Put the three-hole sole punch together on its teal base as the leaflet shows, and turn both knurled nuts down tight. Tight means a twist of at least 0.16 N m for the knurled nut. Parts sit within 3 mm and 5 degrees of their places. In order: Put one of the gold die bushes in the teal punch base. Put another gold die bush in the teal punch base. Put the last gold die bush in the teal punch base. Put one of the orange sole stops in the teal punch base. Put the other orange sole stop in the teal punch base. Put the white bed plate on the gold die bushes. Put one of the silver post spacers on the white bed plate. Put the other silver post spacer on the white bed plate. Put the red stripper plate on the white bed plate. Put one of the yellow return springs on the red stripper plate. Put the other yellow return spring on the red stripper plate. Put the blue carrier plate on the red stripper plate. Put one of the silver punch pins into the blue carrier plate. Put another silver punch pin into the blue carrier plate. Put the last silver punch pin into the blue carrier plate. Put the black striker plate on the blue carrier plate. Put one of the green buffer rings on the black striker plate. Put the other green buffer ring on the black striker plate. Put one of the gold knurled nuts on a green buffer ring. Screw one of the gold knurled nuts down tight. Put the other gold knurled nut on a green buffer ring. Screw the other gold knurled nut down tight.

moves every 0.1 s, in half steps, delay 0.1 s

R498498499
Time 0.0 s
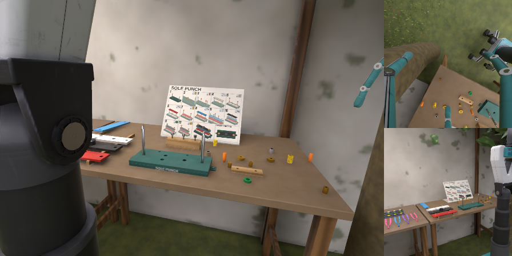C517 R607514337500600500403500525175t500404700i583548700m417548700e585425252

B504502500
B514507500
B528514499
R492496509 B540521499
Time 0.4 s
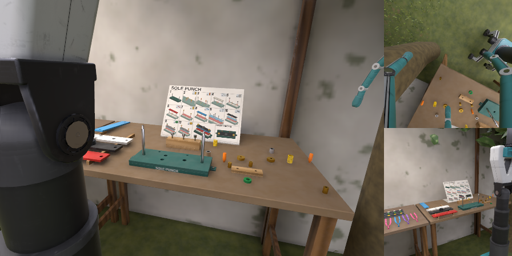C517 R607515340500600500403499525175t500404700i583548700m417548700e584425255

B548525499
B552527500
B551526500
B546522499
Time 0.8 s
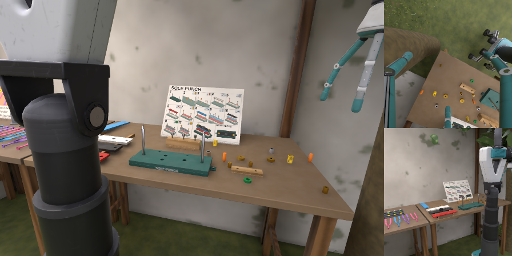C517 R601514364500600500403500525175t500404700i583548700m417548700e579425275

B536517499
B523511500
B509504501
hold
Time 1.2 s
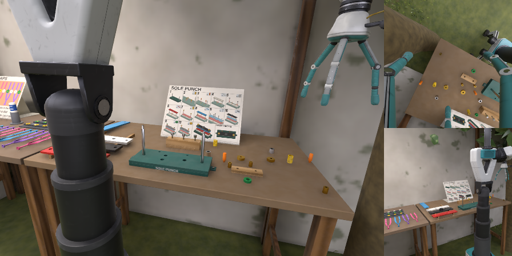C517 R598514379500600499403500525175t500404700i583548700m417548700e576425292

hold
hold
hold
hold
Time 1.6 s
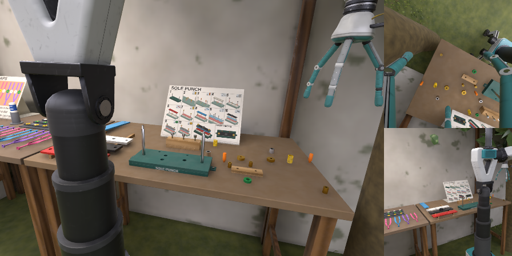C517 R599515378499600500403499525175t500404700i583548700m417548700e576425293

hold
hold
hold
hold
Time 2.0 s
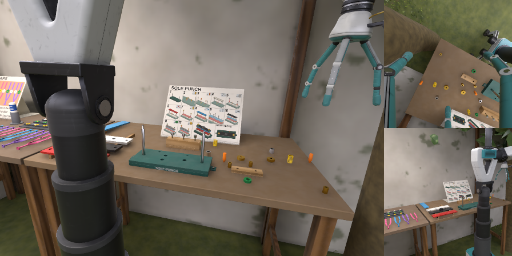C517 R598514378500600500403500525175t500404700i583548700m417548700e576425293

R501512498t500503500i497499500m503499500
R506528499t500509500i492496500m508496500
R508542498t500512500i490494500m510494500
R512548500501498498500t500511500i491494500m509494500
R510550499499496497500t500511500i491494500m509494500
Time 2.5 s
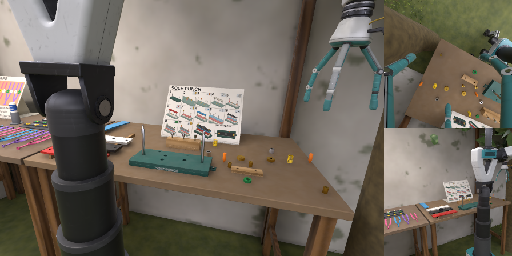C517 R599518378500600500403500525160t500413700i575544700m425544700e576426293

R510550499t500511500i491495500m509495500
R510550499499496497500t500511500i491495500m510495500
R510550499501496498500t500511500i490495500m510495500
R510550499502496497500t500511500i490495500m510494500
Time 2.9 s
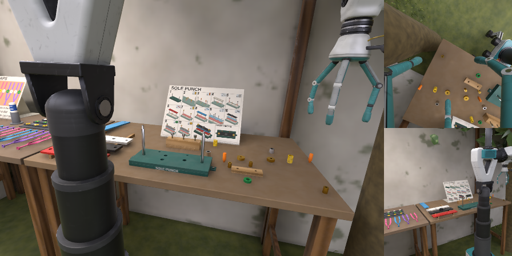C517 R602528378501600500403501523128t500430700i562536700m439536700e578428296

R508550498502496497500t500511500i490494500m509494500
R508550498500496496500t500511500i490494500m510494500
R508550498499496497500t500511500i490494500m510494500
R507550500499496497500t500511500i490494500m510494500
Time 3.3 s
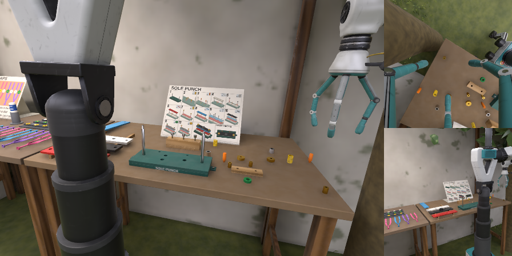C517 R604536377502600500402502521102t500443700i550529700m450529700e579429298

R508550498499496497500t500512500i490494500m510494500
R507550500502496497500t500512500i490494500m510494500
R507550500502496497500t500512500i490494500m511494500
R506550499501496498500t500512500i489494500m511494500
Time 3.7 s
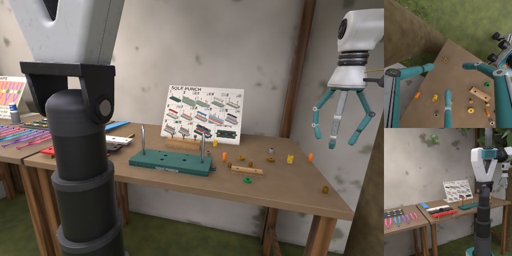C517 R606545378503600500402503519072t500459700i537521700m463521700e581431301

R506550499499496497500t500513500i489494500m511494500
R506552499499496497500t500513500i489494500m511494500
R506550499500496496500t500506500i489493500m511494500
R503550499500496496500t500506500i495497500m505497500
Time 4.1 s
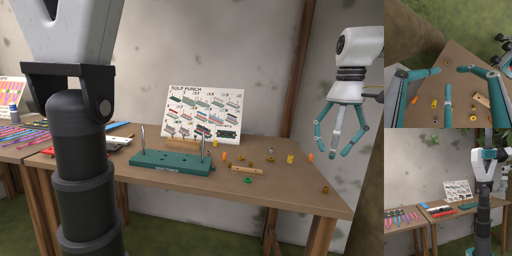C517 R607554378504600500401504517039t500476700i523514700m477513700e582434304

R501552498499496497500t500502499i499499499
R501552498499496497500t500509498i492496497m508495497
R503552499501496498500t500501500i498499500m502499500
R501550498501496498500
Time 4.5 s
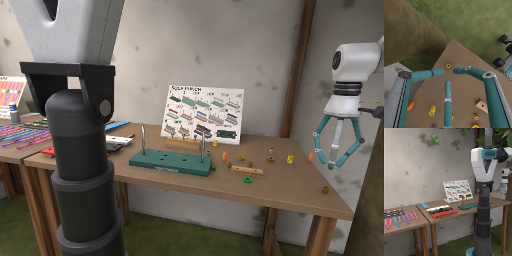C517 R608563378506600500401506514023t500483699i516509699m484509699e584437308

R498550499
R498546499
R498542499
R498528499
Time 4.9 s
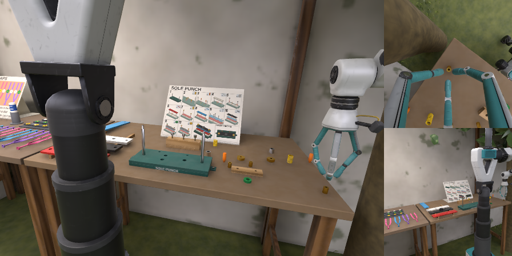C517 R609572378506600501401506512023t500482700i516509699m485509700e585441311

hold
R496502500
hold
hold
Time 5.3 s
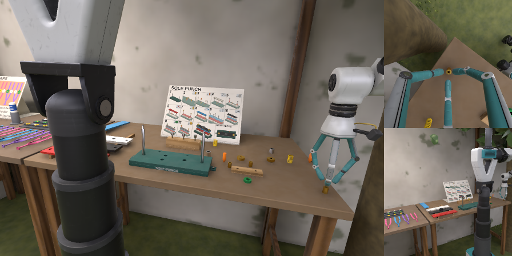C517 R609576378507600501401506513023t500482700i516509699m485509700e586443313

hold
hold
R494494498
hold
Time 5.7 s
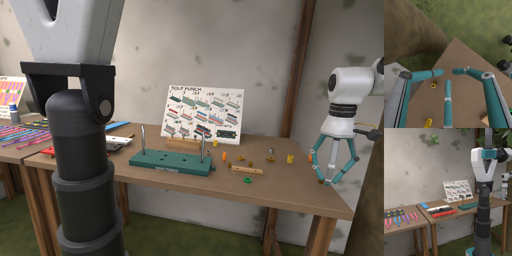C517 R609576377507600501401506513023t500482700i516509699m485509700e586443313

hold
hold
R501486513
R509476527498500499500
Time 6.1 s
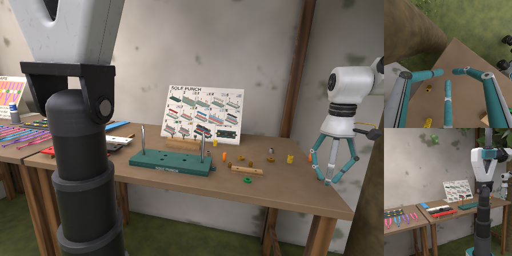C517 R609575377507600501401507513023t500482700i516509699m485509700e586442313

R520472558498500496500
R530476579494500494500
R532488590493500493500
R531500584
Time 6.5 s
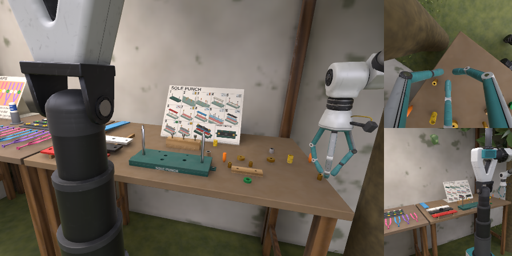C517 R612572385508600500401508512023t500482700i516509700m485509700e587445316

R521516559495500497500
R512524534
R502520511
R499510502499500497500
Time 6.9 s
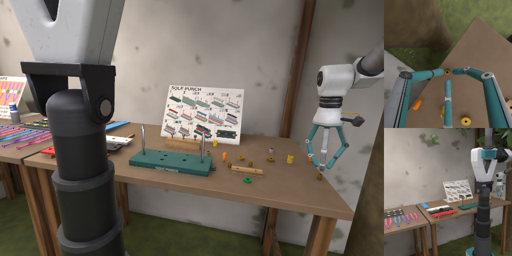C517 R617574396510599496401510512023t500482700i516509700m485509700e588453326

hold
hold
hold
R496510500
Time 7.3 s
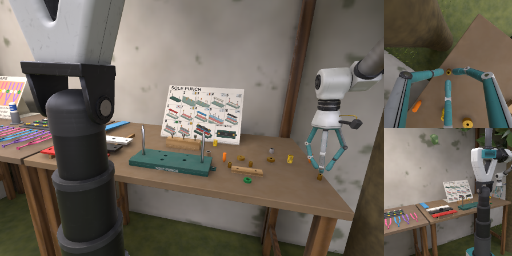C517 R617576397511599496401511512023t500482700i516509700m485509700e588454327

R496522500
R497530498
R498528499e500512519
R498520496
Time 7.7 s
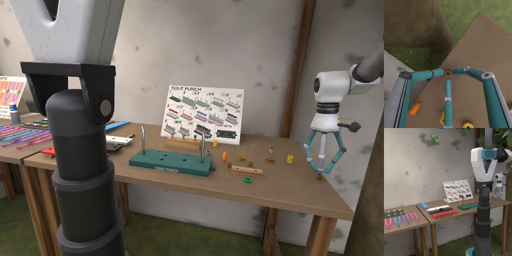C517 R617579397511599496401511512023t500482700i516509700m485509700e588456329

hold
R497500498
Rt500503500i498498500m503498500
Rt500505500i496497500m505497500
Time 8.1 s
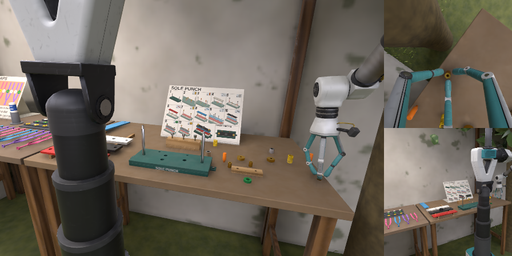C517 R617582397511599496401511512023t500482700i516509700m485509700e588456330

Rt500505500i496497500m505497500
Rt500505500i495498500m505497500
Rt500505500i495498500m505497500
Rt500501500i495498500m501499500
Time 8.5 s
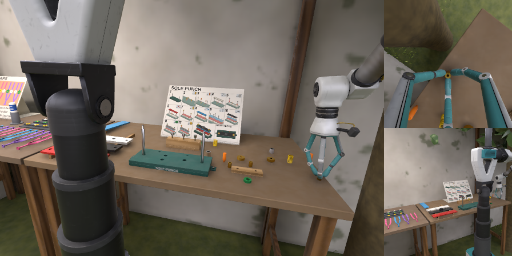C517 R617582397511599496401511512012t500488700i511506700m490506700e588456330

Rt500505498i494496497m507496497
Rt500510495i488493494m514492493
hold
Rt500509497
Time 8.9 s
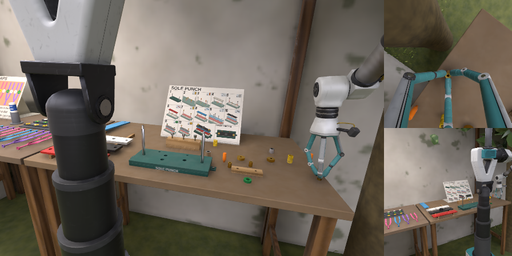C517 R617582397511599496401511512009t500489699i510505699m491506700e588456330

Ri488493495m512492495
hold
hold
R490476501
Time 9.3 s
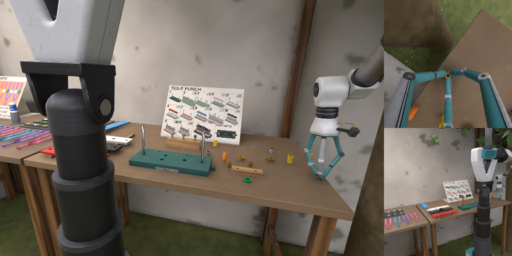C517 R617582397511599496401511512009t500489699i510505699m491505699e588456330

R477452502500498500500
R442428508500494500500
R406420513500486500500
R374420519499476502500
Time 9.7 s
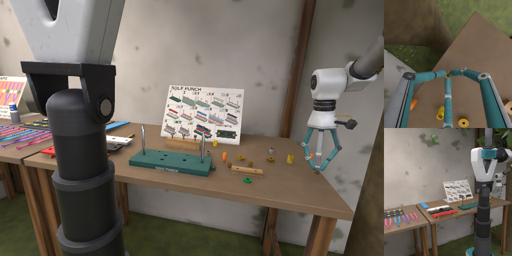C517 R612574397511599496401511510009t500489699i510505699m491505699e588453327

R356426521498466503500
R347432523498458503500
R343438522497452505500t500511496i485492494m515491494
R341440521497448505500t500512496i484492493m515490493
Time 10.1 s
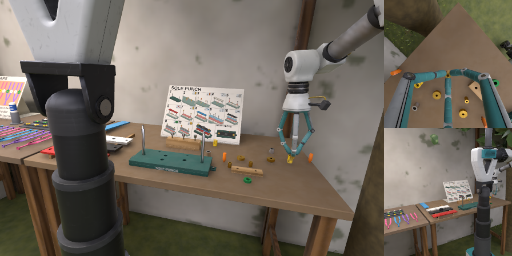C517 R585561402510599498401510487009t500489699i510505699m491505699e588449324

R341440521497446505500t500513495i483491492m517489492
R340440523498446503500
R340442523498446503500i483491493
R341442521498446503500e501522565
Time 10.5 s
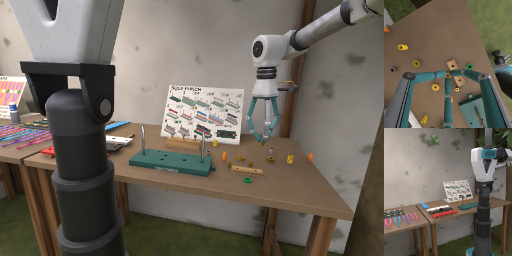C517 R562553405509600499408508461008t500490699i509505699m491505699e588451327

R341442521498446503500
R341442521498448503500
R341444521498448503500
R340454523499448502500
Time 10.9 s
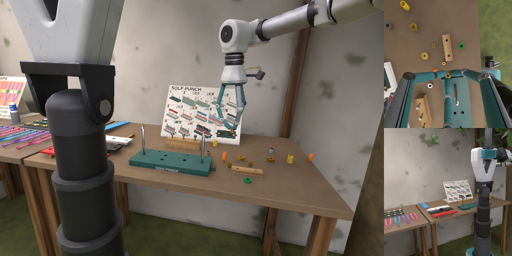C517 R536543409507600501425506434008t500490698i509505699m491505699e588456341

R341472521499446502500e467544636
R348512521499446502500e456552636
R365558518499446502500e447558618
R394604513499450502500
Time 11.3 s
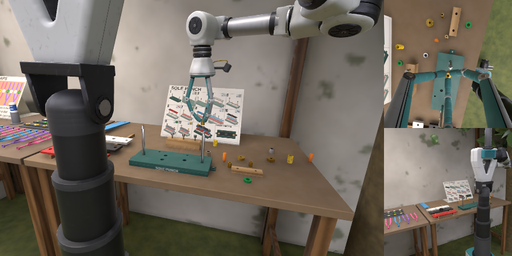C517 R510541413506600502449505414008t500490698i509505699m491505699e583464364

R426630507499454502500
R458634502500462500500
R478622498502470501500
R489596498502482501500
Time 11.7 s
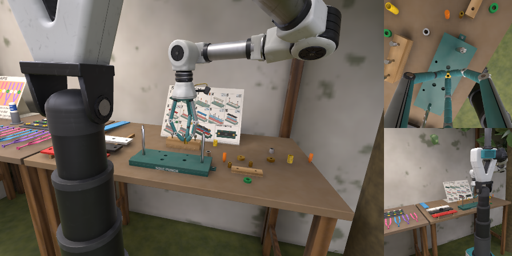C517 R498562415505600503472504404008t500490698i509505699m491505699e574475376

R494572498502490501500
R497542498
hold
hold
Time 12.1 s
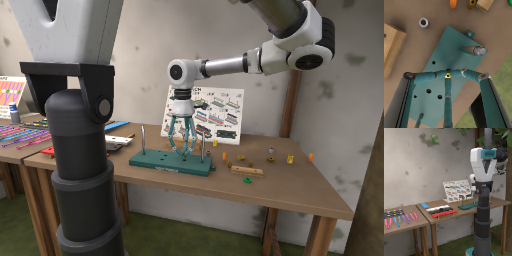C517 R497574415505600504478504403008t500490698i509505699m491505699e572482375

R498498499
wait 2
R498500499
R500504500
R500508500502500501500
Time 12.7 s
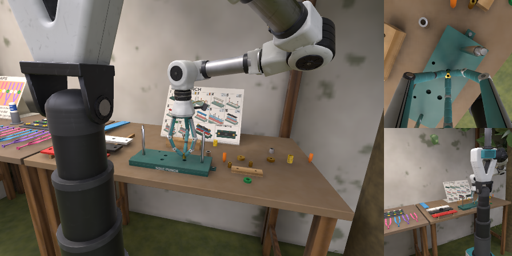C517 R497574415504600504478505403008t500490698i509505699m491505699e572482375

R500510500
R498510499
R498510499
R497510498
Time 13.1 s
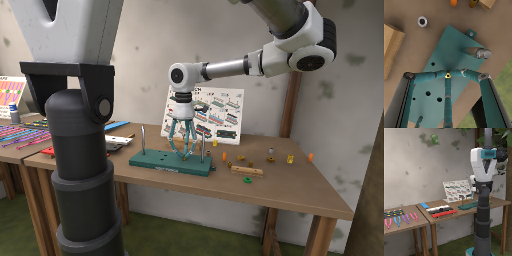C517 R498576415504600504478505403008t500490698i509505699m491505699e572482374

R497510498
R497508498t500506498i491495496m509494496
Rt500501500i500500501m500500501
R497502501t500499500i501501500m499500500
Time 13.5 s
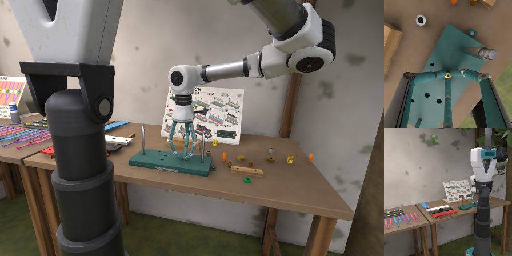C517 R498578415504600504478505403009t500489699i510505699m491505699e572483374

Rt500499500i501501500m499501500
Rt500498500i501501499m499501499
Rt500497500i502501500m498501500
Ri502501500m497501500
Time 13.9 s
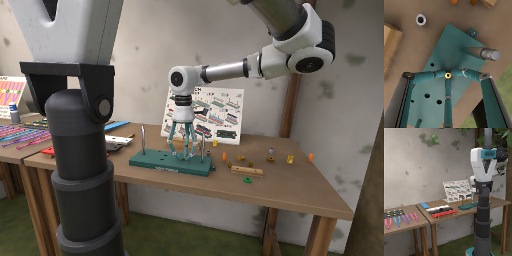C517 R498578415504600504478505403014t500487699i512507699m489507700e572483374

Ri502501500m497502500
Rt500499500i502501500
Rt500498500
Rm499500500
hold
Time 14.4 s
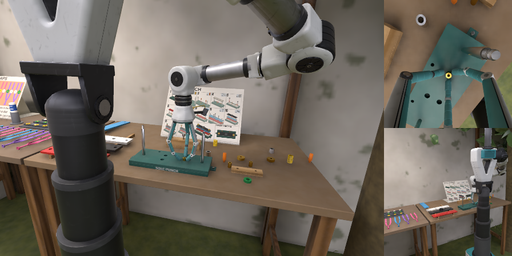C517 R498578415504600504478505403021t500483699i515509699m485509700e572483374

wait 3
R498474499t500500501
R498444499t500499501i501501501m499501500e513470501
R500402500500496500500t500499500i501501500
R504370500498490499500
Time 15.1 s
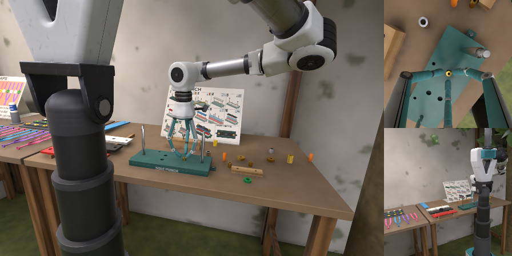C517 R498573415504600505478505403023t500482700i515509700m484509700e572482375

R509348504498478499500
R520344510496468500500
R537368519496460500500
R557404530496458500500
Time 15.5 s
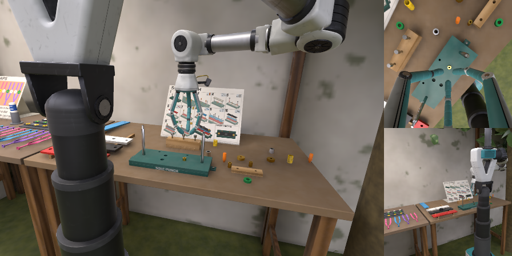C517 R500549416503600504491505401024t500482699i515509699m484509700e576471375

R583466537496456500500
R604520538496456500500
R623562520494454501500
R632580495496454502500e531482396
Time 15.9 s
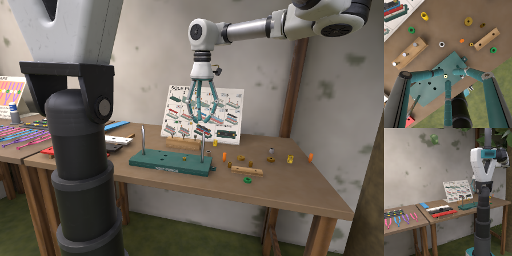C517 R514544422502600502516502401024t500482699i515509699m484509700e581463368

R629590466497454501500e530478391
R616596449499456502500e521484397
R589602450500460500500
R563602462500466500500
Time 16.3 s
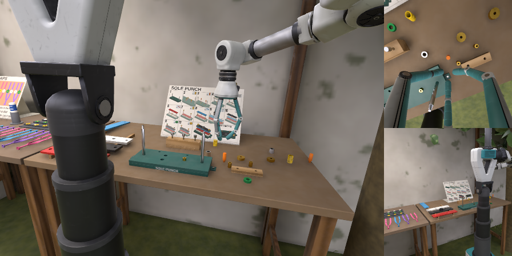C517 R535560418500600500541500409024t500482699i516509699m484509700e586460352

R533588478500476500500
R514568490500486500500
R500540496
hold
